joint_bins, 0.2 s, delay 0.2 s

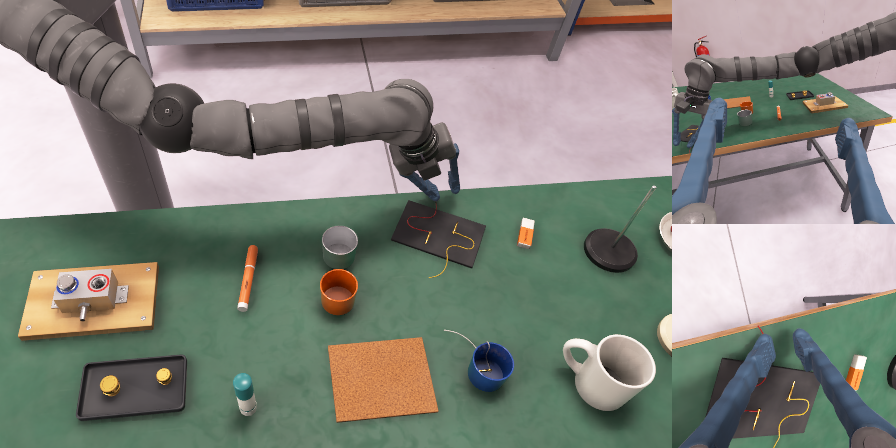R joints 65 14 -56 48 -140 77 -112, 775 -106 855, 36 30 -88, 82 35 45, 22. L joints 7 31 6 129 -96 86 -79, 396 116 1097, 14 -99 -7, -97 -13 -19, 124. Camera 760 -855 1657, -15 60 -79, 96 28 3

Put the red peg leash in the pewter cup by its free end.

128 127 128 125 129 126 127 46 128 128 128 128 128 128 128 255
